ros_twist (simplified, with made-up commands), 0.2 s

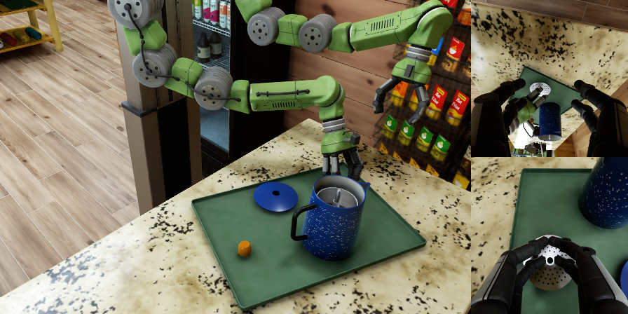R 633 28 42, 53 -22 -82, -38 -92 0, 0, tips 18 -8 146, 18 6 146, -18 15 147, -18 -13 147. L 648 215 191, 3 -34 -94, 100 8 0, 77, tips 18 47 147, 18 -46 147, -18 -46 147, -18 46 147. Base. Camera 962 -796 730, -54 60 -59, 74 68 2

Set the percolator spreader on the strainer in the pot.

right_twist: {linear: {x: 0.005, y: -0.008, z: 0.134}, angular: {x: 0.02, y: -0.03, z: 0.05}}
right_gripper: {position: 0.000}
right_thumb: {thumb_x: 0.000, thumb_y: 0.000, thumb_z: 0.000}
right_index: {index_x: 0.000, index_y: 0.000, index_z: 0.000}
right_middle: {middle_x: 0.000, middle_y: 0.000, middle_z: 0.000}
right_ring: {ring_x: 0.000, ring_y: 0.000, ring_z: 0.000}
left_twist: {linear: {x: 0.000, y: 0.000, z: 0.000}, angular: {x: 0.00, y: 0.00, z: 0.00}}
left_gripper: {position: 0.078}
left_thumb: {thumb_x: 0.000, thumb_y: 0.000, thumb_z: 0.000}
left_index: {index_x: 0.000, index_y: 0.000, index_z: 0.000}
left_middle: {middle_x: 0.000, middle_y: 0.000, middle_z: 0.000}
left_ring: {ring_x: 0.000, ring_y: 0.000, ring_z: 0.000}
cmd_vel: {linear: {x: 0.000, y: 0.000}, angular: {z: 0.00}}
